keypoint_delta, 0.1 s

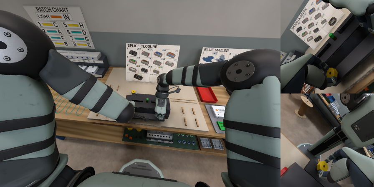R 113 483 256, 0 100 0, -19 0 -98, 12, tips 13 22 104, 13 56 105, 6 37 60, -9 33 53. L -45 482 272, 0 100 0, -1 0 -100, 12, tips 13 -22 104, 12 -57 105, 5 -36 60, -8 -34 53. Base. Head 6 49. Camera 583, 0 75 66, 100 0 0

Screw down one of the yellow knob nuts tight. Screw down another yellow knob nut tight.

R501500500501499487498499513t502519494i503478492m500500498r500500499 L500500501496500511504500487t502478493i504522492m500500497r500500498 B500500500
